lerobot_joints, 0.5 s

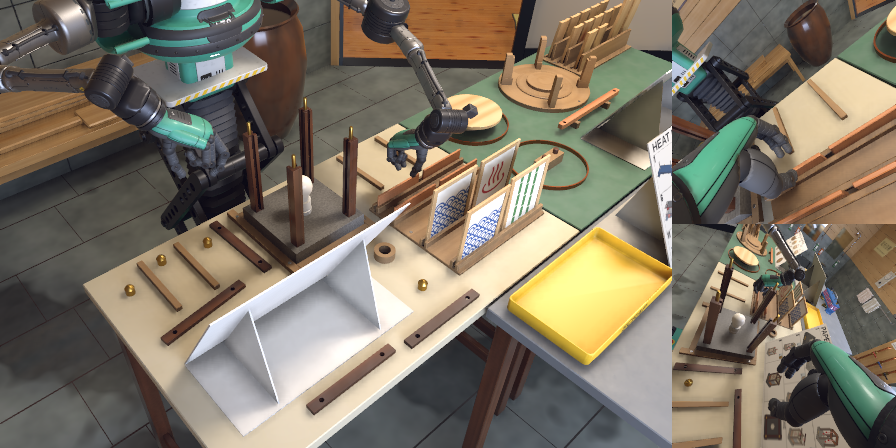R joints 79 79 -67 107 114 -72 -39, 432 -278 323, -1 0 -100, 41 91 -1, 38, tips 15 21 124, 24 73 125, 6 73 125, -10 40 66, -21 39 59. L joints 73 27 -86 51 95 -110 -155, 469 241 89, -3 0 -100, 100 0 -3, 24, tips 15 -28 124, 23 -66 125, 7 -66 125, -10 -40 66, -21 -39 60. Torso joints 325. Base. Camera 1241 -667 980, -55 49 -67, 66 75 1
{"right_j1.pos": 79.3, "right_j2.pos": 79.2, "right_j3.pos": -66.6, "right_j4.pos": 107.5, "right_j5.pos": 113.5, "right_j6.pos": -71.8, "right_j7.pos": -39.2, "right_grip.pos": 39, "right_thumb_x.pos": 15.4, "right_thumb_y.pos": 20.6, "right_thumb_z.pos": 124.2, "right_index_x.pos": 23.7, "right_index_y.pos": 73.2, "right_index_z.pos": 125.3, "right_middle_x.pos": 6.1, "right_middle_y.pos": 73.3, "right_middle_z.pos": 125.3, "right_ring_x.pos": -10.0, "right_ring_y.pos": 40.2, "right_ring_z.pos": 65.9, "right_little_x.pos": -21.1, "right_little_y.pos": 38.7, "right_little_z.pos": 59.3, "left_j1.pos": 72.6, "left_j2.pos": 27.4, "left_j3.pos": -86.3, "left_j4.pos": 51.0, "left_j5.pos": 95.4, "left_j6.pos": -109.6, "left_j7.pos": -155.2, "left_grip.pos": 25, "left_thumb_x.pos": 15.1, "left_thumb_y.pos": -27.5, "left_thumb_z.pos": 124.2, "left_index_x.pos": 23.4, "left_index_y.pos": -66.0, "left_index_z.pos": 124.9, "left_middle_x.pos": 6.7, "left_middle_y.pos": -66.5, "left_middle_z.pos": 125.0, "left_ring_x.pos": -9.9, "left_ring_y.pos": -40.1, "left_ring_z.pos": 66.2, "left_little_x.pos": -21.4, "left_little_y.pos": -39.4, "left_little_z.pos": 59.7, "t1.pos": 325.0, "forward.pos": 0.0, "left.pos": 0.0, "turn_left.pos": 0.0}

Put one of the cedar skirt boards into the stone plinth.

{"right_j1.pos": 79.3, "right_j2.pos": 79.2, "right_j3.pos": -66.6, "right_j4.pos": 107.5, "right_j5.pos": 113.5, "right_j6.pos": -71.8, "right_j7.pos": -39.1, "right_grip.pos": 39, "right_thumb_x.pos": 15.4, "right_thumb_y.pos": 20.4, "right_thumb_z.pos": 124.2, "right_index_x.pos": 23.5, "right_index_y.pos": 73.3, "right_index_z.pos": 124.8, "right_middle_x.pos": 5.4, "right_middle_y.pos": 73.7, "right_middle_z.pos": 124.8, "right_ring_x.pos": -10.0, "right_ring_y.pos": 40.3, "right_ring_z.pos": 65.6, "right_little_x.pos": -20.8, "right_little_y.pos": 38.7, "right_little_z.pos": 59.3, "left_j1.pos": 69.5, "left_j2.pos": 24.1, "left_j3.pos": -86.4, "left_j4.pos": 44.4, "left_j5.pos": 93.4, "left_j6.pos": -105.8, "left_j7.pos": -158.3, "left_grip.pos": 25, "left_thumb_x.pos": 15.2, "left_thumb_y.pos": -27.7, "left_thumb_z.pos": 124.8, "left_index_x.pos": 23.4, "left_index_y.pos": -65.9, "left_index_z.pos": 124.8, "left_middle_x.pos": 6.8, "left_middle_y.pos": -66.6, "left_middle_z.pos": 125.0, "left_ring_x.pos": -10.0, "left_ring_y.pos": -40.1, "left_ring_z.pos": 66.5, "left_little_x.pos": -21.3, "left_little_y.pos": -38.9, "left_little_z.pos": 58.9, "t1.pos": 325.0, "forward.pos": 0.0, "left.pos": 0.0, "turn_left.pos": 0.0}
